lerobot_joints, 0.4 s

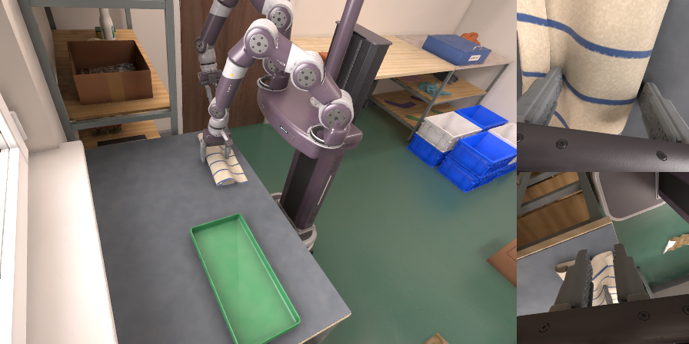R joints 36 7 43 109 20 41 -136, 275 -285 113, -11 36 -93, -98 11 16, 26. L joints -37 50 6 109 0 15 -58, 364 -43 15, 1 -1 -100, 99 -10 1, 86. Torso joints 683. Base. Camera 731 767 778, -43 -60 -67, -87 46 15
{"right_j1.pos": 36.4, "right_j2.pos": 7.0, "right_j3.pos": 42.7, "right_j4.pos": 108.6, "right_j5.pos": 20.2, "right_j6.pos": 41.5, "right_j7.pos": -135.8, "right_grip.pos": 28, "left_j1.pos": -37.2, "left_j2.pos": 49.7, "left_j3.pos": 5.7, "left_j4.pos": 108.9, "left_j5.pos": 0.0, "left_j6.pos": 14.9, "left_j7.pos": -58.5, "left_grip.pos": 91, "t1.pos": 682.6, "forward.pos": 0.0, "left.pos": 0.0, "turn_left.pos": 0.0}

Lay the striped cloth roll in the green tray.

{"right_j1.pos": 36.4, "right_j2.pos": 7.0, "right_j3.pos": 42.7, "right_j4.pos": 108.6, "right_j5.pos": 20.2, "right_j6.pos": 41.5, "right_j7.pos": -135.8, "right_grip.pos": 28, "left_j1.pos": -37.3, "left_j2.pos": 49.7, "left_j3.pos": 5.7, "left_j4.pos": 108.8, "left_j5.pos": 0.0, "left_j6.pos": 15.2, "left_j7.pos": -58.7, "left_grip.pos": 40, "t1.pos": 682.6, "forward.pos": 0.0, "left.pos": 0.2, "turn_left.pos": 0.0}
